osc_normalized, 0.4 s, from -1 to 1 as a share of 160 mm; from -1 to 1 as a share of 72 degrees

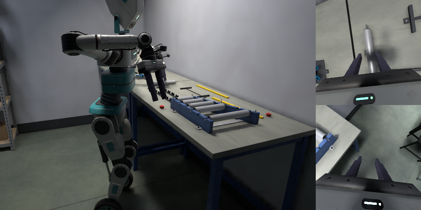R 346 -526 217, 31 -29 -91, -57 -82 7, 52. L 304 578 66, 20 30 -93, 47 -86 -18, 52. Base. Camera 415 -1541 523, -7 95 -32, 100 8 1

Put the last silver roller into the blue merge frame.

[0.000, 0.000, 0.000, 0.000, 0.000, 0.000, 0.18, 0.000, 0.001, -0.216, 0.002, -0.005, 0.001, 0.18, 0.000, 0.000, 0.000]
